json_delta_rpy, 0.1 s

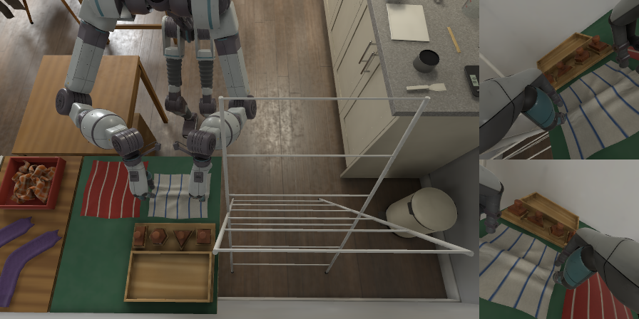R 766 -2 60, 1 9 -100, 100 3 1, 5, tips 19 38 153, 27 74 158, 9 54 89. L 754 197 61, 3 0 -100, -100 -3 -3, 7, tips 20 -37 153, 26 -75 158, 9 -54 89. Base. Camera 1060 394 1210, -37 -4 -93, -9 100 -1

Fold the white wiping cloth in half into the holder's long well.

{"right": {"position": {"x": -0.6, "y": 2.5, "z": -3.6}, "rotation": {"roll": 0.8, "pitch": -0.2, "yaw": 0.0}, "grip": 0.23}, "left": {"position": {"x": -1.3, "y": 1.6, "z": -2.5}, "grip": 0.22, "index": {"index_x": -1.2, "index_y": -8.7, "index_z": 0.4}}}
